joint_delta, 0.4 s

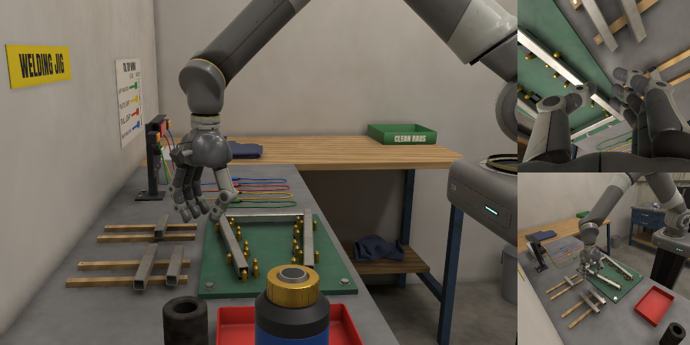R joints 28 38 11 96 -25 51 11, 614 -206 95, 4 -4 -100, 81 -58 5, 26, tips 0 -26 175, 30 24 178, 0 24 178, -30 24 178. Torso joints 808. Base. Camera 548 740 417, -5 -97 -25, -100 5 0

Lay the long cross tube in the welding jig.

R468545542425462538378501t500500500i500500500m500500500r500500500 B500500500
